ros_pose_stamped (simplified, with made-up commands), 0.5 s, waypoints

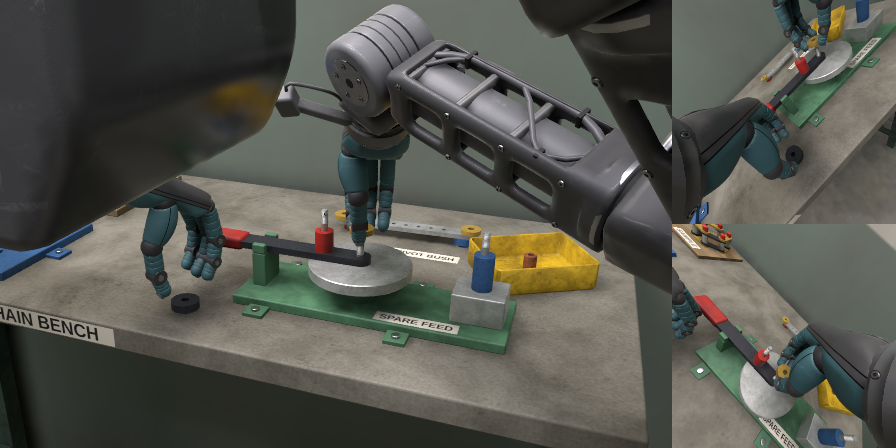R 453 -66 95, 0 0 -100, 95 30 0, 19, tips 14 31 124, 22 64 125, 4 67 125, -12 62 121. L 374 107 42, -1 0 -100, -96 29 1, 42, tips 15 -18 124, 21 -75 125, 4 -75 126, -13 -75 122. Base. Camera -218 -278 383, 87 31 -38, 34 -94 1
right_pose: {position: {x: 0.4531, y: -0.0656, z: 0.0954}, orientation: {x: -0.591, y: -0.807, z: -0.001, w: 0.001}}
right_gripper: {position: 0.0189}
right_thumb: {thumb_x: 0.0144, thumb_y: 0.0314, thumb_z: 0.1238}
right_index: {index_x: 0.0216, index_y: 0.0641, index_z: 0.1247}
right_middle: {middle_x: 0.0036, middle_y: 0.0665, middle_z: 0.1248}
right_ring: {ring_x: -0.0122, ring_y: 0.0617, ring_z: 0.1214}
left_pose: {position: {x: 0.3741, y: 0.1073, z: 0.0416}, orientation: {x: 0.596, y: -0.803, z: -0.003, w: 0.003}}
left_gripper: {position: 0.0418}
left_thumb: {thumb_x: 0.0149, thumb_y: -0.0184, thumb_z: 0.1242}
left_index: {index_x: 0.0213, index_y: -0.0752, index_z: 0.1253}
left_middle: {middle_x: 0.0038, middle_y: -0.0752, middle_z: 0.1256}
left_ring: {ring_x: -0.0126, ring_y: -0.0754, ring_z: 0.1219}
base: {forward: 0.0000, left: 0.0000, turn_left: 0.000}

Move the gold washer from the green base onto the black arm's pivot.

right_pose: {position: {x: 0.4517, y: -0.0636, z: 0.0872}, orientation: {x: -0.596, y: -0.803, z: -0.001, w: 0.000}}
right_gripper: {position: 0.0039}
right_thumb: {thumb_x: 0.0145, thumb_y: 0.0397, thumb_z: 0.1217}
right_index: {index_x: 0.0207, index_y: 0.0593, index_z: 0.1230}
right_middle: {middle_x: 0.0046, middle_y: 0.0615, middle_z: 0.1238}
right_ring: {ring_x: -0.0122, ring_y: 0.0607, ring_z: 0.1214}
left_pose: {position: {x: 0.3742, y: 0.1073, z: 0.0417}, orientation: {x: 0.596, y: -0.803, z: -0.003, w: 0.003}}
left_gripper: {position: 0.0421}
left_thumb: {thumb_x: 0.0146, thumb_y: -0.0181, thumb_z: 0.1242}
left_index: {index_x: 0.0213, index_y: -0.0747, index_z: 0.1256}
left_ring: {ring_x: -0.0126, ring_y: -0.0747, ring_z: 0.1220}
base: {forward: 0.0000, left: 0.0005, turn_left: 0.000}
